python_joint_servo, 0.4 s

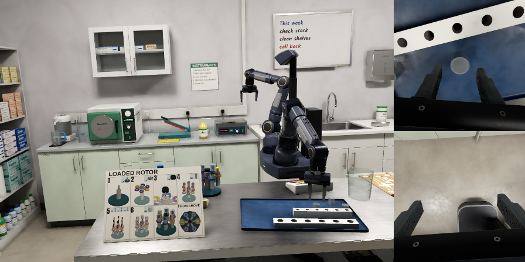R joints 43 -25 3 87 -25 92 41, 169 -493 423, 1 -28 -96, -100 -4 0, 110. L joints 69 29 -28 79 16 56 -36, 80 702 70, 0 0 -100, 89 -46 0, 50. Torso joints 589. Base. Camera 662 2105 690, -2 -98 -19, -100 3 -4
right.servo_j([0.751, -0.433, 0.044, 1.519, -0.440, 1.606, 0.708])
right.gripper.move(0.110)
left.servo_j([1.207, 0.499, -0.485, 1.374, 0.288, 0.979, -0.628])
left.gripper.move(0.050)
torso.move(0.589)
base.move(0.000, 0.000, 0.000)

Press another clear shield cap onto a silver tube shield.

left.servo_j([1.228, 0.562, -0.464, 1.386, 0.317, 0.907, -0.646])
